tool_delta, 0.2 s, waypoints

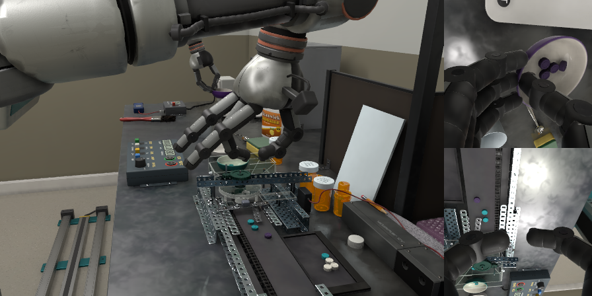R 44 184 494, -18 98 10, -91 -12 -40, 14, tips 0 -16 129, 23 102 129, 0 15 131, -23 102 129. L -44 247 1459, 32 95 -3, 95 -32 -2, 0, tips 0 9 145, 23 -1 144, 0 -6 146, -23 -1 145. Camera 381, 0 32 95, 100 0 0

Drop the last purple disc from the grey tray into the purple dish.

R500499500500500500501t500500500i500500501m500500500r500500501 L551524518499504491501t500489495i500504498m500513493r500504498
